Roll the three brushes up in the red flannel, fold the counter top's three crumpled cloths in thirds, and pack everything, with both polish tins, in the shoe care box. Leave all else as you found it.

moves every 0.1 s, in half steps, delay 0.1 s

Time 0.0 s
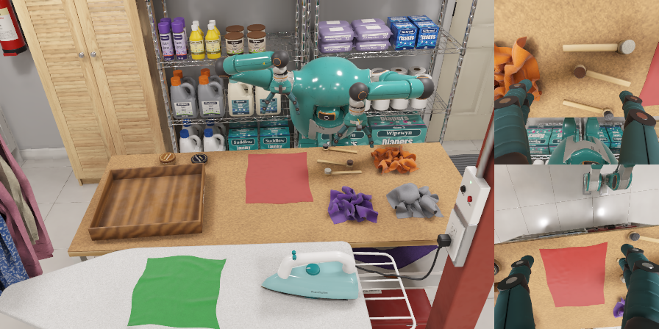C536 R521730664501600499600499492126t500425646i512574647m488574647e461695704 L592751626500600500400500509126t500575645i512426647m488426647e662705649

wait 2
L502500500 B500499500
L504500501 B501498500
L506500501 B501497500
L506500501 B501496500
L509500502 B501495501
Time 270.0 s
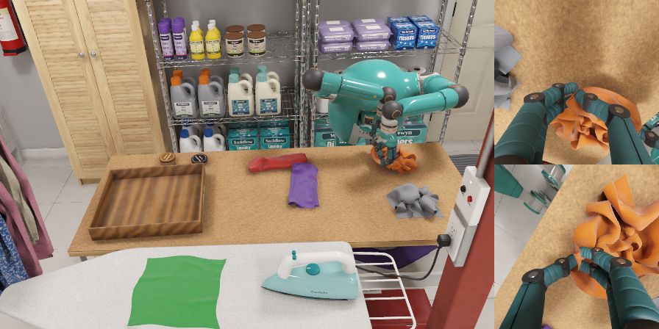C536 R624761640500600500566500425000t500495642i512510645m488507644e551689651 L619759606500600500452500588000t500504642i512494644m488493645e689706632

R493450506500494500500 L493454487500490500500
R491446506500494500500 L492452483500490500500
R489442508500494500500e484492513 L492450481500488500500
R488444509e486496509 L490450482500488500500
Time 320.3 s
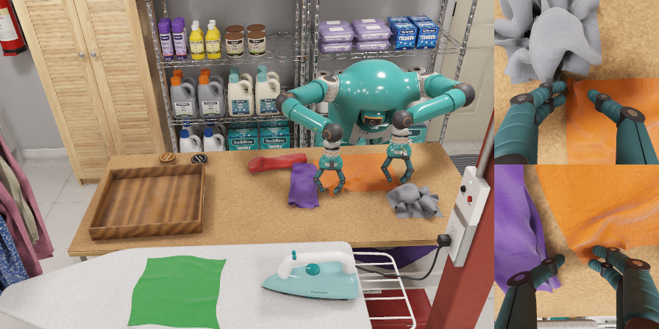C536 R561773578495598480599503490031t500478644i512529646m488523646e525717654 L626768584497596472401500510032t500525645i512476647m488476647e695706632

R494504491i500486497m500487496
R494502491t500515495i500485497m500487497
R496500493t500510497i500489498m500490498
R498500492t500508498i500490498m500491498
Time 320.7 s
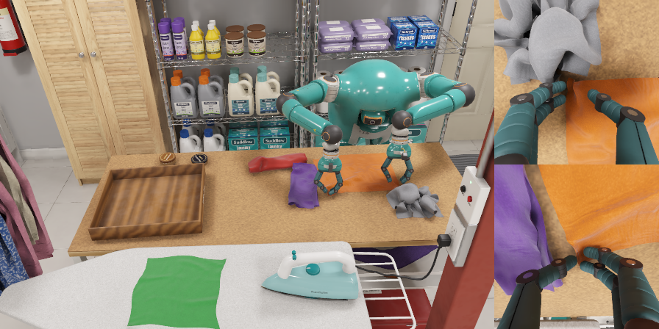C536 R560774576494598480599504490000t500495638i512514643m488509642e526717653 L626768584497596472401500510032t500525645i512476647m488476647e695706632

R498500492t500505500i500494499m500494499
Rt500501502i500498501m500497501
Rt500497503i500502502m500499501
Rt500496504i500504503m500500502
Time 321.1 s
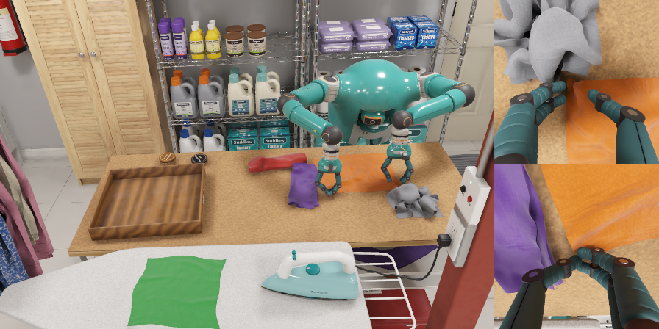C536 R560774575494598480599504490000t500498640i512509643m488506643e527718653 L626768584497596472401500510032t500525645i512476647m488476647e695706632

Rt500495503m500501501
Rt500496503i500504502m500502502
Rt500488503i500505502m500509502
Ri500507503
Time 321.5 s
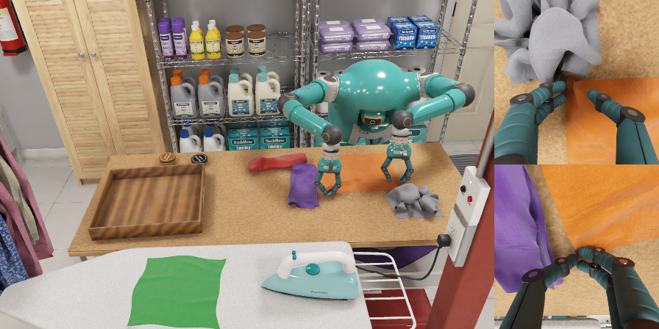C536 R560774575494598480599504490001t500492644i512511644m488509645e527718653 L626768584497596472401500510032t500525645i512476647m488476647e695706632

Rt500491502i500507503
Ri500508503
R500490502t500491501i500516503m500509501 L496494501502500500500t500502500i500497500m500497500
R501472504504500499500t500489500i500521502m500511500 L490480502506500499500
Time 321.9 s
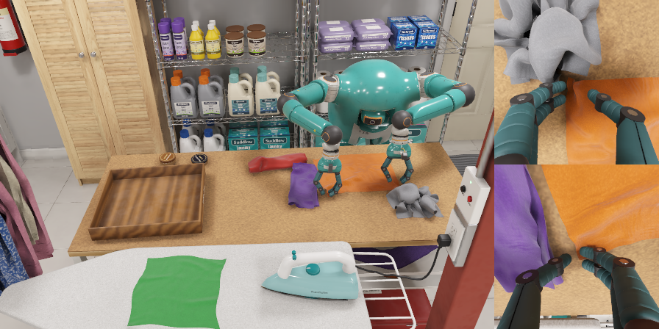C536 R560772575494598480599504490022t500480646i512521647m488518647e527717653 L625767584497596474401500510034t500526645i512475647m488475647e695706632

R503458505i500516501 L486472501508500498500t500502500
R504456507504500499500i500504499 L482474502510500500500
R508464517506500499500i500497499 L482480504508500500500
R517468525506500499500 L482486504508500498500
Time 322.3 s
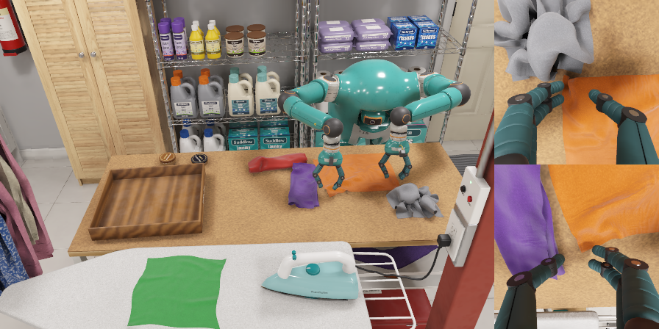C536 R561763578495599484599503490037t500473645i512529647m488526646e528714653 L622762585498598480401500510037t500527645i512473647m488473647e690705633

R528470537505500497500 L480490502508500498500
R539474549505500497500 L478492503506500499500
R549476557505500497500e493480514 L478494503506500499500
R557478566505500497500e496478511 L480494504506500501500
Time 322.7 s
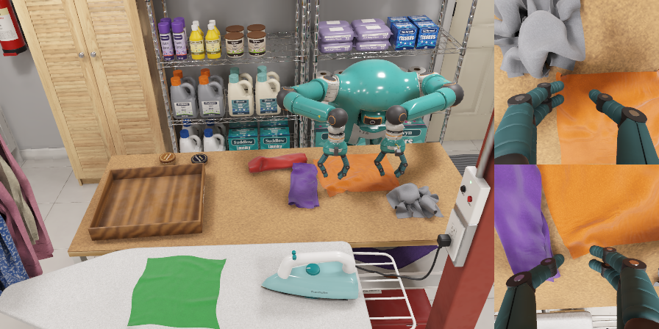C536 R569758588497599487600502491037t500473645i512527647m488526646e526711655 L618760586499599485401500510037t500527645i512473647m488473647e683706633

R557482568505502497500e498482509 L480496504506500501500
R557488566505500497500 L482498504506500499500
R554494562506500499500 L482500502506500499500
R549500557506500499500 L484500501506500499500
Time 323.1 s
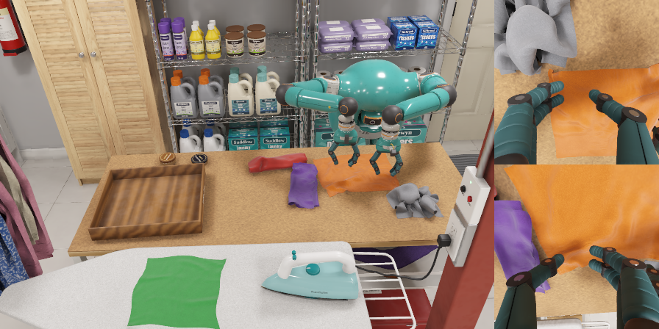C536 R583756604499600491599501490037t500473645i512527647m488526646e526708657 L613759587499600490401500510037t500527645i512473647m488473647e677707634

R548502553506500499500 L486500503506500501500
R546502554506500499500 L486500503506500501500
R546504556506500499500 L486502501506500499500
R546506556506500499500e513490493 L486502503504500499500
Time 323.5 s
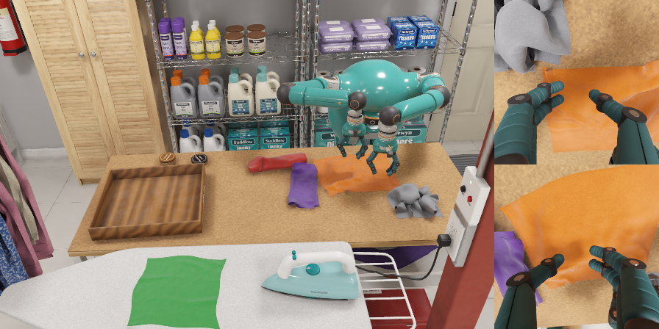C536 R592756615499600495599500490037t500473645i512527647m488526646e527707656 L611760587499600494401500510037t500527645i512473647m488473647e671709635

R546508554506500499500e515488493 L488502502504500499500
R546510554 L490502502506500499500
R546514554504500499500 L488504502506500499500
R546518554506500499500 L490504502504500499500
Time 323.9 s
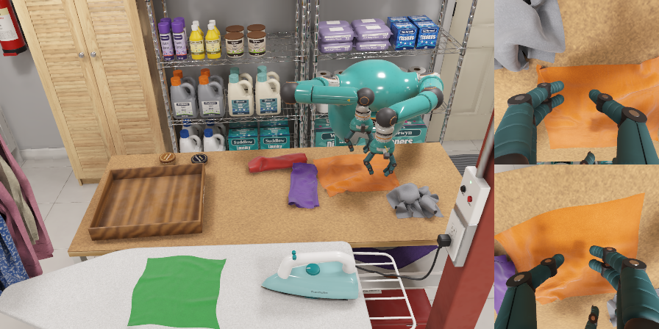C536 R603759629500600498599500490037t500473645i512527647m488526646e531705654 L608760588500600499401500510037t500527645i512473647m488473647e666710636

R535516542 L492504502504500501500
R516508519
hold
R500500500
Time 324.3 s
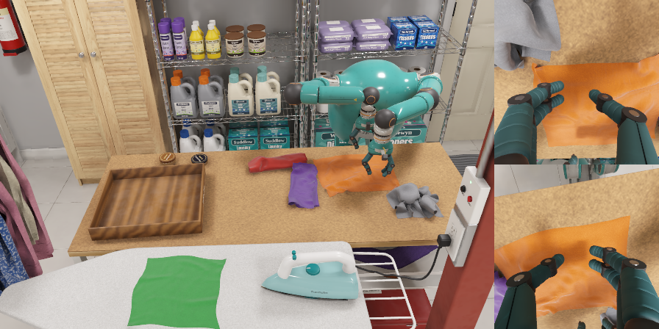C536 R606761633500600500599500490037t500473645i512527647m488526646e534705652 L607761588500600500401500510037t500527645i512473647m488473647e664711637

hold
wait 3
L500498498
hold
L500500500
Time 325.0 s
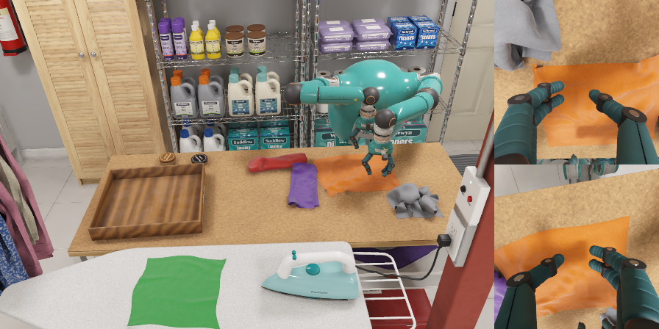C536 R606761633500600500599500490037t500473645i512527647m488526646e534705652 L607760588500600500401500510037t500527645i512473647m488473647e663711637

hold
hold
R502500500 L502500500
R504500499 L504500499 B500499500
R506500499 L506500501 B500498500
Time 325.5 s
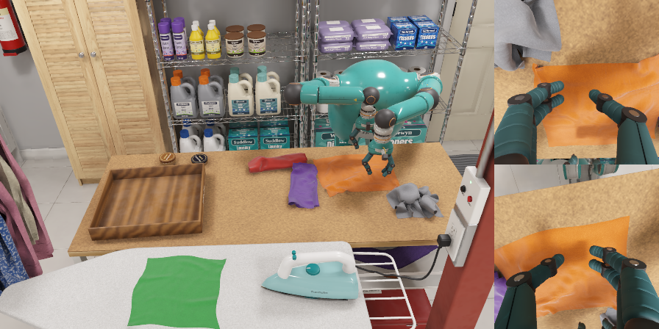C536 R607761633500600500599500490037t500473645i512527647m488526646e534705652 L608760588500600500401500510037t500527645i512473647m488473647e664711636

R506500501 L506500501 B500497500
R508500500 L508500500 B501495499
R512500500 L512500500 B501494499
R514500499 L512502500 B501494499
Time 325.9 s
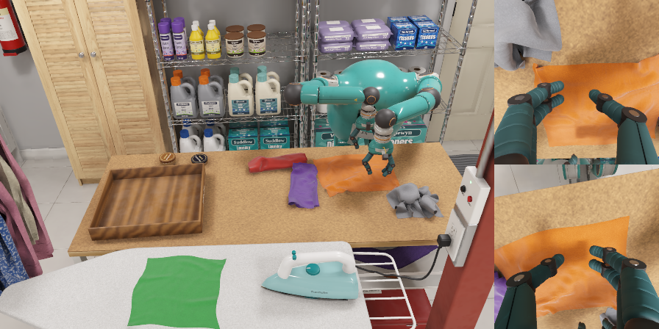C536 R606761632500600500599500490037t500473645i512527647m488526646e533705651 L607760588500600500401500510037t500527645i512473647m488473647e665711635

R516500501 L516500501500498500500 B500494500
R518500500500498500500 L518500500 B500493500
R518500500 L521500502 B501491499
R518500500 L520500500 B501490499
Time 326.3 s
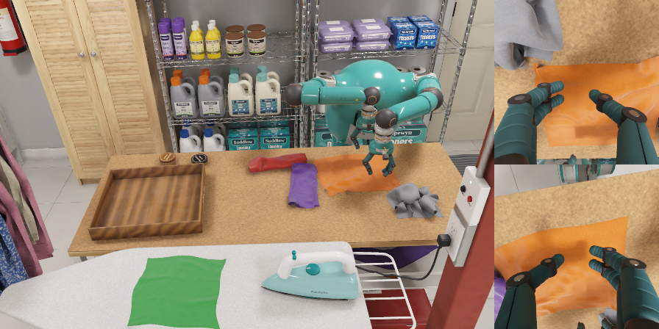C536 R607761633500600500600500490037t500473645i512527647m488526646e533705649 L608760588499600500400499510037t500527645i512473647m488473647e667710634

R520500500 L522500499 B501490499
R525500501e521492492 L525500501e528488496 B501490499
R527500501 L529500502 B501489499
R527500501 L527500501 B501488499
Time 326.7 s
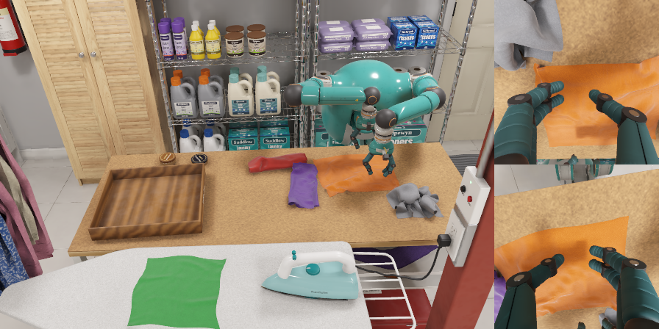C536 R607761633500600500600500490037t500473645i512527647m488526646e533704647 L608760588499600500400500510037t500527645i512473647m488473647e669708632

R529500500 L529502500 B501487498
R531500500 L531500500 B501486498
R531500502 L533500501500498500500 B502486499
R531500502500498500500 L533500501 B502486499
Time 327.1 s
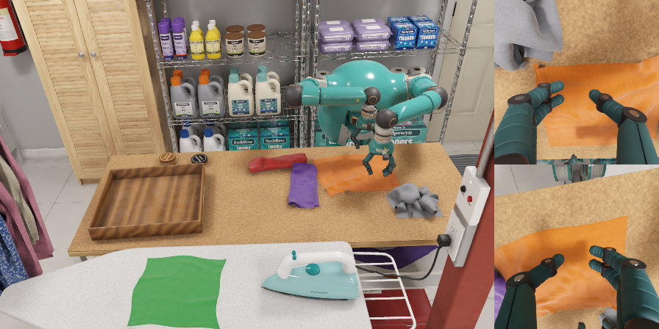C536 R607761633500600500599500490037t500473645i512527647m488526646e533704644 L608760588500600500400500510037t500527645i512473647m488473647e670707631

R535500499 L535500501 B501485499
R535500499 L535500501 B501484498
R535498501 L535500503 B502484498
R535500501e531494493 L537500500 B502484498
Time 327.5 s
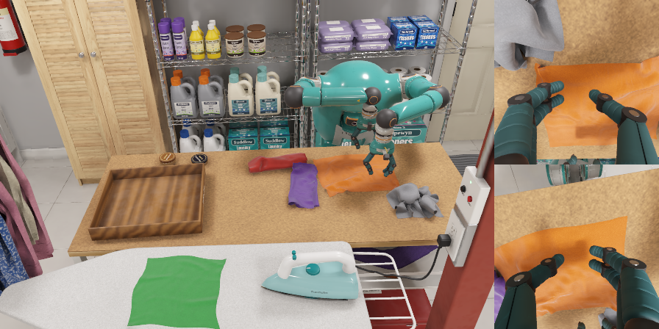C536 R607760633499600500599501490037t500473645i512527647m488526646e533704642 L608760588500600500401500510037t500527645i512473647m488473647e671706630

R537500500500498498500e531496493 L539500500502498500500 B501484499
R537500502e535498493 L539500502 B501483499
R537498502e533498493 L537498502 B502483498
R537500500e536496495 L539502500 B502483498
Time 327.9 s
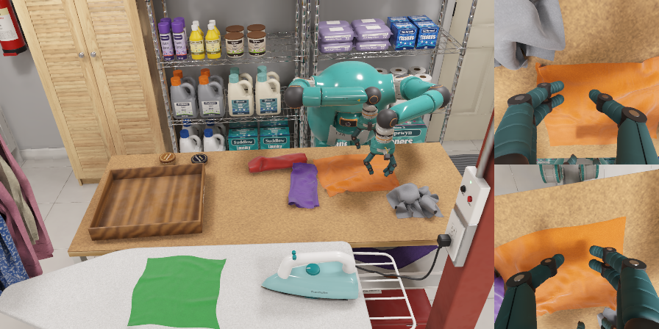C536 R608761633500600500600500490037t500473645i512527647m488526646e533703640 L609760588500600500400500510037t500527645i512473647m488473647e671706630

R538500498 L539502500 B502483498
R539500500 L541500502 B501483499
R539500502500498500500 L539498502 B501483499
R539500502 L539500502500498500500 B502483498
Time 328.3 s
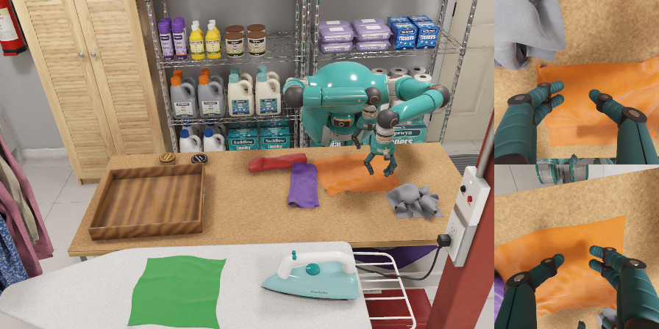C536 R609761633500600500600500491037t500473645i512527647m488526646e533703639 L609760588500600500401500510037t500527645i512473647m488473647e671706631

R537500500 L539502500 B502483498
R536500499 L539502500 B502483498
R537500500 L537498502 B501483498
R537500502 L537498502 B501484499
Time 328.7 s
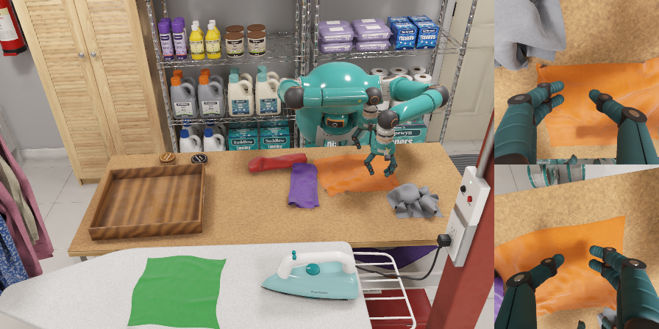C536 R608761633500600500600500490037t500473645i512527647m488526646e533703639 L609760588500600500400500510037t500527645i512473647m488473647e670706632

R535500501 L537500500500498498500 B501484499
R535500501500498500500e533498503 L537500500 B502484498
R533500501e534496505 L535500501 B502485498
R533500499e532498506 L533500501e525494511 B502485499
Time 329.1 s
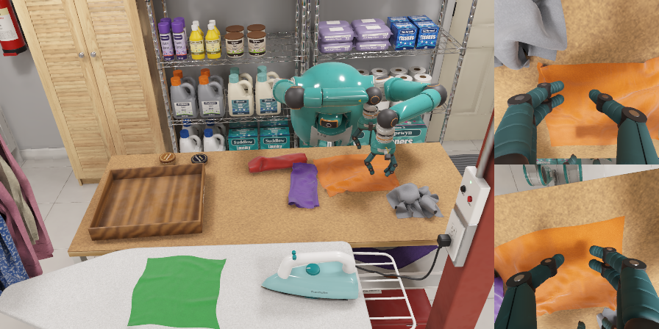C536 R609761633500600500600500491037t500473645i512527647m488526646e534703640 L610760588500600500400500510037t500527645i512473647m488473647e669706634

R533500499 L533500501 B501486499
R531498502 L531498500 B501486499
R529500502 L531502502 B501487498
R529500500 L529500500 B501487499
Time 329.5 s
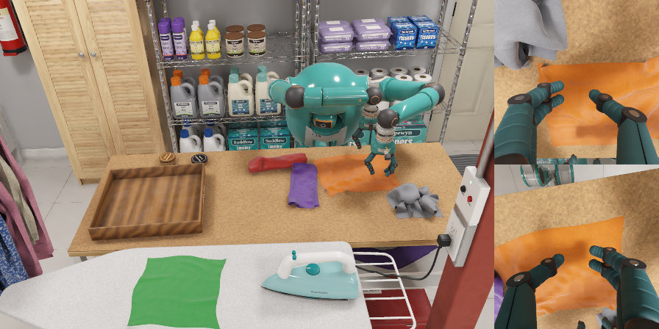C536 R609761633500600500600500490037t500473645i512527647m488526646e534703641 L610760588500600500400500510037t500527645i512473647m488473647e667705636

R526500499 L527500501500498500500 B501488499
R525500501500498500500 L525500501 B501489499
R523500501 L525500501 B501490499
R523500501 L523500501 B501490499
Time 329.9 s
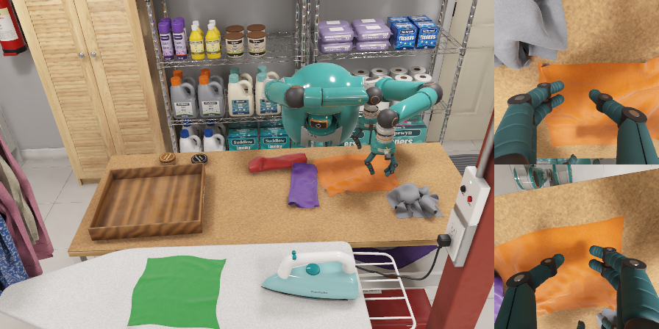C536 R609761633499600500600501491037t500473645i512527647m488526646e535704642 L610760588500600500400500509037t500527645i512473647m488473647e666706638

R520500500 L520500500 B501491499
R518500500 L518500500 B501492499
R516500501 L516500501 B501493499
R515500501 L515500501 B501494499
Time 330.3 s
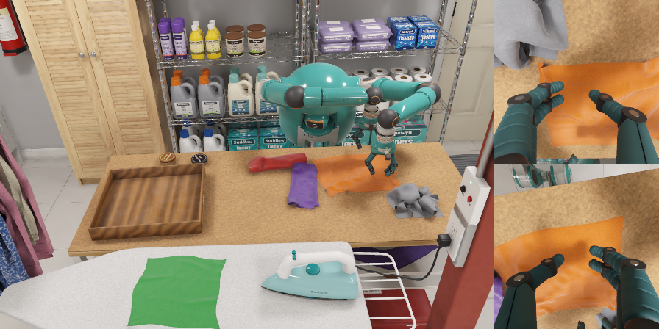C536 R609761633500600500600500490037t500473645i512527647m488526646e535705643 L610760588500600500400500510037t500527645i512473647m488473647e665706639

R512500500 L512500500 B500494500
R510500500 L510500500 B500495500
R508500500 L509500502 B500496500
R506500501 L506500501
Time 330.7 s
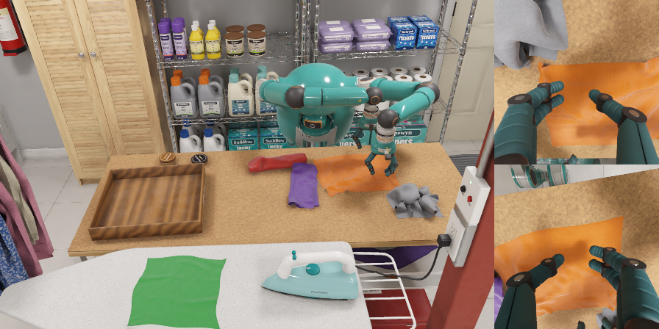C536 R609761633500600500600500490037t500473645i512527647m488526646e535705644 L610760588500600500400500510037t500527645i512473647m488473647e664706640

L506500499 B500498500
R502500500
L500500500
hold
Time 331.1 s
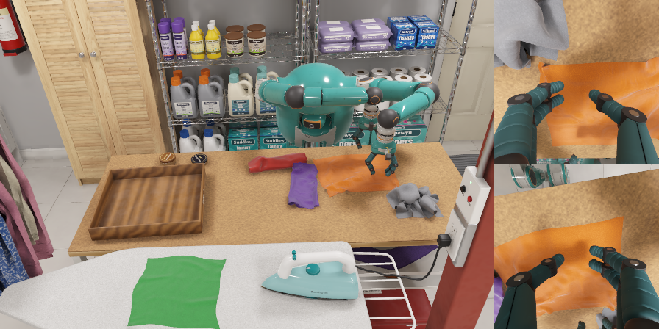C536 R609761633500600500600500490037t500473645i512527647m488526646e535705644 L610760588500600500400500510037t500527645i512473647m488473647e664706640

hold
R498516500500504500500 L494516499500504500500
R494532501500506500500 L488532500500506500500
R492536502500508500500 L485538499500508500500
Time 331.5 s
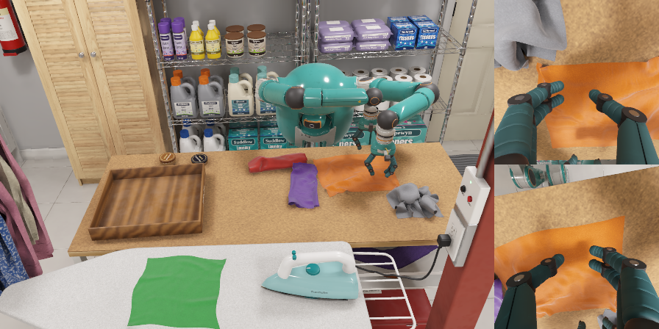C536 R609764633500600500599500488037t500473645i512527647m488526646e534707644 L609764588500600500401500512037t500527645i512473647m488473647e664708639

R495532503500508500500 L487534499500508500500
R496528501500508500500 L490528500500508500500
R496524501500508498500 L494524501500508502500
R498520500 L498520500
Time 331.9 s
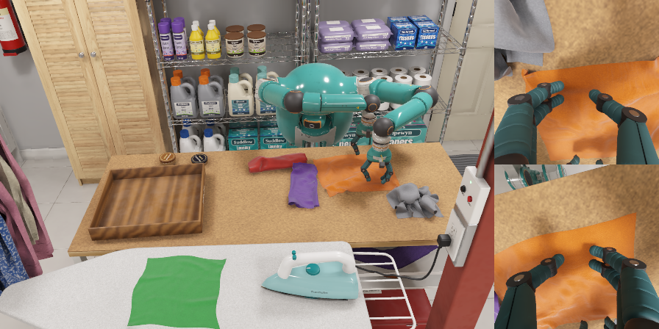C536 R608770633500600500598500482037t500473645i512527647m488526646e533710642 L607770588500600500402500518037t500527645i512473647m488473647e663711638

R498518500500502500500 L498518500500502500500
R500516500 L500516500
R500514500 L500514500
R500512500 L500512500
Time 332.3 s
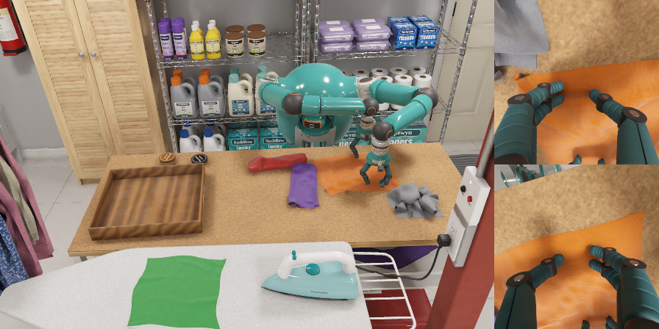C536 R608774633500600500598500481037t500473645i512527647m488526646e533712641 L607774588500600500402500519037t500527645i512473647m488473647e663712637

R498508500 L498510500i500501500m500501500
R498504500t500504499i500497499m500498499 Lt500496499i500504499m500504499
R496504501t500509498i500493499m500493499 L496510501t500491497i500508498m500508498
R496504499t500517495i500486497m500487497 Lt500484495i500513497m500513497
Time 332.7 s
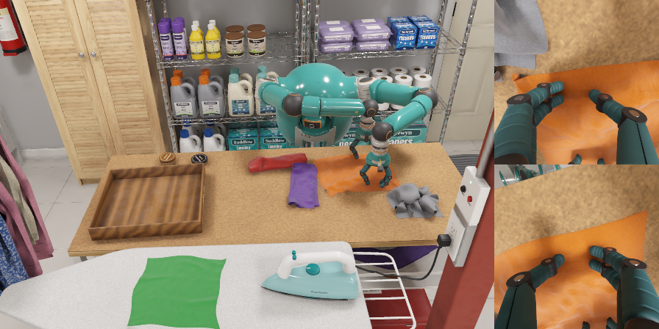C536 R607775633501600500598499481029t500478644i512526646m488523646e532712641 L607774588500600500402500519030t500523644i512475646m488476646e663712637

R494504499t500521492i500481495m500483495 L494508499t500478492i500518495m500518495
Rt500519492i500481494m500484495 Lt500482493i500518495m500516495
R496500499t500494504i500500502m500502503 L494506499t500487495i500515496m500513496
R496500499t500490506m500506504 L494502501t500494499i500510498m500508498
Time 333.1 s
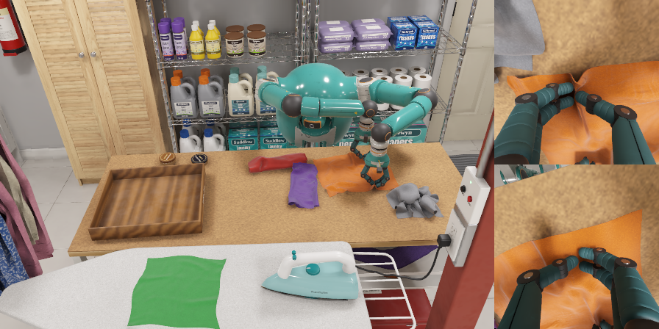C536 R606775633500600500598500481000t500495638i512509642m488509642e531713641 L606775588500600500402500519000t500505638i512490642m488492641e662713637

R496500501t500489507i500506504m500506504 Lt500497501i500506500m500504500
Rt500498502 L494502501m500504500
R498502500t500505498i500497499m500497499e498496500 L496502499t500496499i500507498m500505499
Rt500513495i500491497m500491497e496496501 L496504499t500495499i500508498m500506499
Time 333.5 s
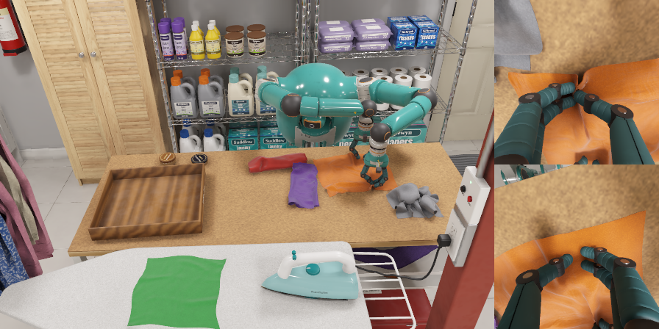C536 R606775633500600500598500481010t500486644i512514645m488513645e531712641 L605775588500600500402500519000t500505640i512490643m488492643e662712636

R496504499t500518492i500486495m500486495 L496504499t500493497i500510497m500508497
R496502499t500516493i500487495m500487495 L494504501t500491497i500511497m500509497
R496500499t500509496i500492497m500491497 L494504499t500490496i500512496m500510496
R496500501t500493506i500503504m500503504 L494504499t500489495i500513495m500511495
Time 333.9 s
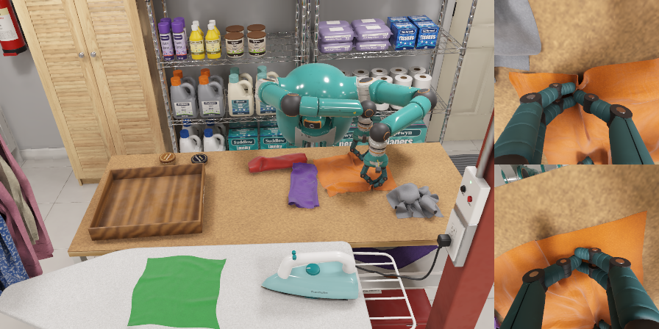C536 R605775633500600500598500481000t500498640i512505643m488505643e530712641 L604775588500600500402500519000t500504641i512490644m488493644e662713636

Rt500493506 L494506499t500489494i500514495m500512495
R498500498t500495505i500502503m500501503 Lt500489494
Rt500500502i500499502m500499502
Rt500502501i500498501m500498501 Lt500488494
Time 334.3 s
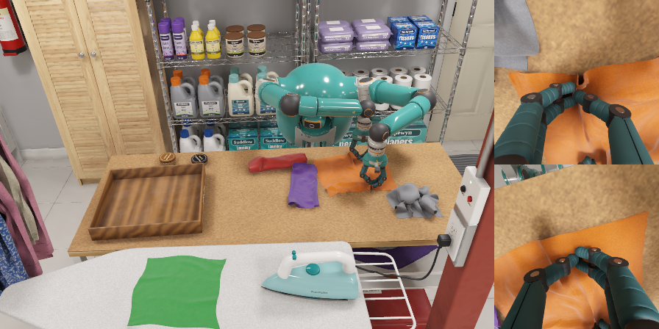C536 R604775633500600500598500481000t500495645i512506646m488505646e529712641 L604774588500600500402500519000t500504641i512491644m488493644e661713636

Rt500502501i500497501m500497501 Li500515495m500512495
Rt500503501i500496501m500496501
Rt500504500i500495500m500495500 Li500515494
Rt500507497i500494498m500494498 Lt500487493m500513494
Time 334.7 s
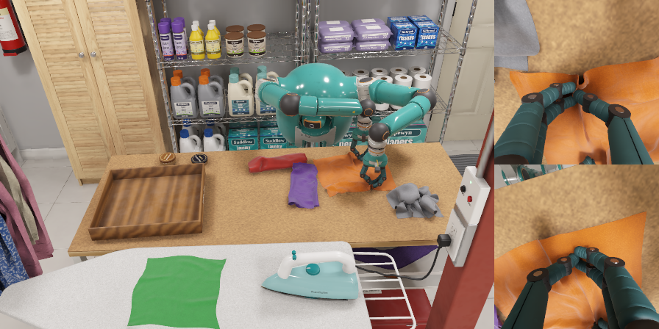C536 R605774633501600499598499481000t500496646i512504647m488503647e529711641 L604774588500600500402500519000t500504641i512491645m488494645e661712636

Rt500516491i500487493m500487493 Li500515494
R498506498t500523486i500481490m500481490 L496506501
R498496498t500522486i500481489m500481489 L496498501
R498488498i500482490m500482490 L496488499
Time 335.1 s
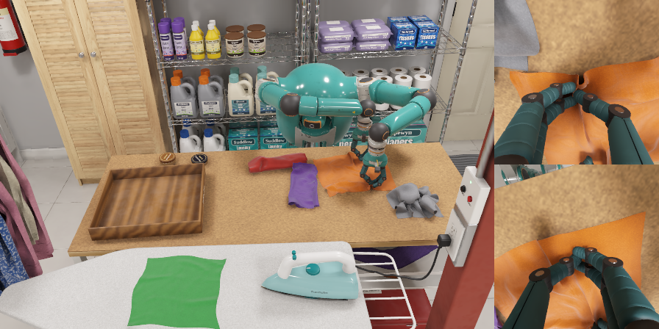C536 R604774633500600500598500481000t500500644i512501646m488501646e529711641 L604774588500600500402500519000t500504641i512492645m488494645e661712636

R500482498 L496480499i500515494
R502484500t500519488i500483491m500483491 L498478500t500486493m500513494
R502488500t500508494i500493495m500493495 L498482500i500515493
R502492500t500487500i500511499m500511499 L498484498m500514494
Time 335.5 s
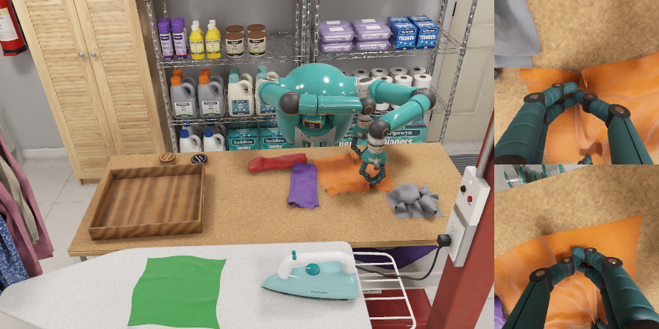C536 R605771633500600500598500481000t500500644i512502646m488501646e530710641 L603770588500600500402500519000t500504642i512493645m488494645e660711636

R502494498t500472501i500527501m500527501 L498486498m500514493e496486503
R504496499t500474502i500524501m500524501 L498486500t500485492
R504496499t500479502i500520501m500520501 L498488500i500516493
L498490500
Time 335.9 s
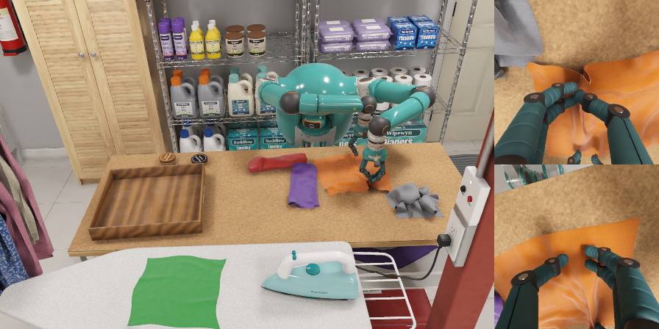C536 R605770633500600500598500481033t500474645i512525647m488524647e530709641 L603767588500600500402500519000t500504642i512493646m488494645e660709636

hold
R500500500 Li500516492m500515493
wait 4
Lt500484491
L498500500
hold
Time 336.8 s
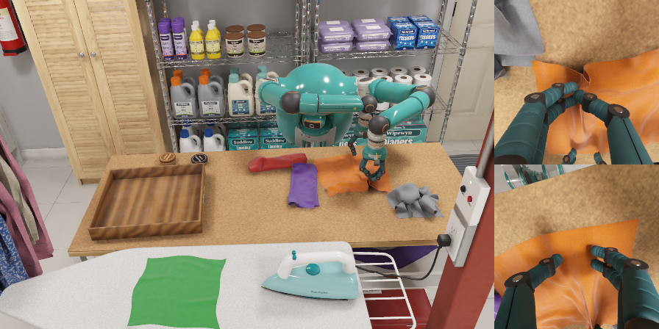C536 R605770633500600500598500481042t500470646i512529646m488529646e530709641 L602766588500600500402500519000t500504642i512493646m488494645e659709636

hold
hold
R498508502500498498500
R496516503499496496500
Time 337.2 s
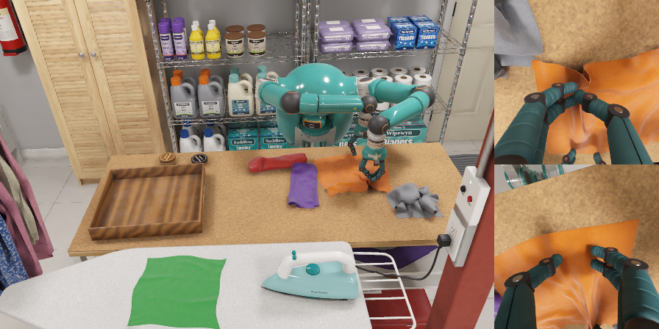C536 R605771633501600500598499482042t500470646i512529646m488529646e530710641 L602766588500600500402500519000t500504642i512493646m488494645e659708636

R496518503499496494500
R496516503501496496500
R498514500
R500510500
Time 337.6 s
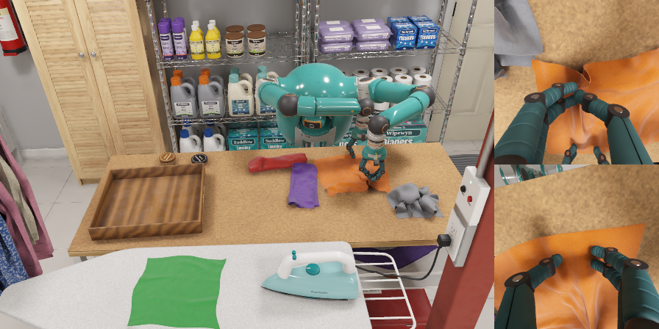C536 R605774633503600500599497484042t500470646i512529646m488529646e527712640 L602766588500600500402500519000t500504642i512493646m488494645e659708636

R500508500e496498501
R500506500e496498501
R500506500e496498501
hold
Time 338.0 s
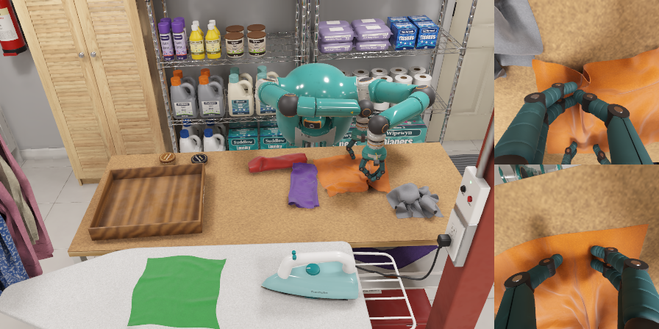C536 R605774633503600500599497484041t500470645i512529646m488529646e528712640 L602766588500600500402500519000t500504642i512493646m488494645e659709636

Rt500505499i500497499m500497499
R500506500500500498500t500509498i500494499m500493499
Rt500512497i500491498m500491498
hold
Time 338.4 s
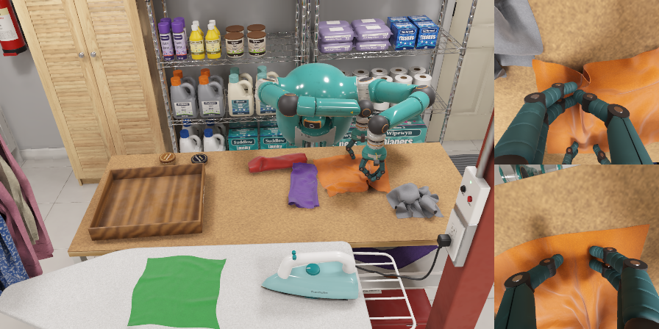C536 R604775633504600500599496484028t500477644i512523645m488522645e527711640 L602766588500600500402500519000t500504642i512493646m488494645e659709636

hold
R502502500t500502501i500498501m500498501
Rt500500501i500500501m500500501
Rt500498501i500501501m500501501
Rt500496502i500502501m500502501
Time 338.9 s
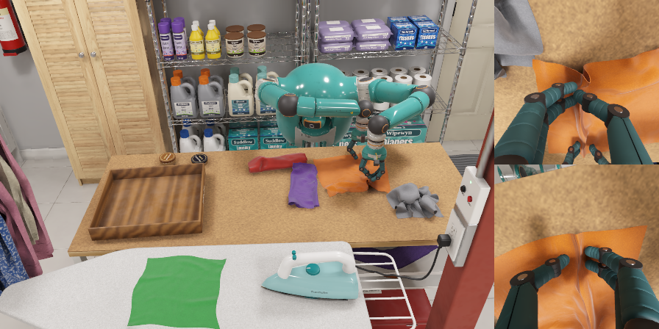C536 R605775633504600500599496484023t500480644i512520645m488520645e527712640 L602766588500600500402500519000t500504642i512493646m488494645e659709636

Rt500500501i500500501m500500501
Rt500502500i500498500m500498500
Rt500508498i500493498m500493498
Rt500513496i500489497m500489497
R502504500t500517493i500487495m500486495
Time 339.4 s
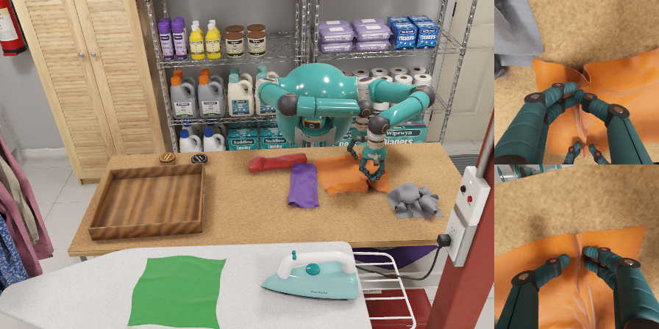C536 R605775633504600500599496484008t500489642i512514644m488514644e527712640 L602766588500600500402500519000t500504642i512493646m488494645e659709636

Rt500513495i500489497m500489497
Rt500505499i500494499m500494499
Rt500500502i500498501m500498501
Rm500499501
Rt500502500i500497500m500498500
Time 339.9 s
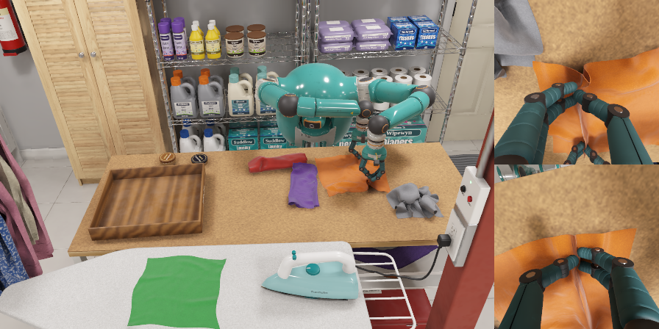C536 R605775633504600500599496484000t500494641i512509644m488508644e527712640 L602766588500600500402500519000t500504642i512493646m488494645e659709636

Rt500502500m500497500
Rt500504499i500496499m500496499
Rt500508497i500493497m500493497
Rt500511495i500490496m500491496
R502502500t500513493i500488495m500488495
Rt500514493i500487495
Rm500488495
Rm500487495
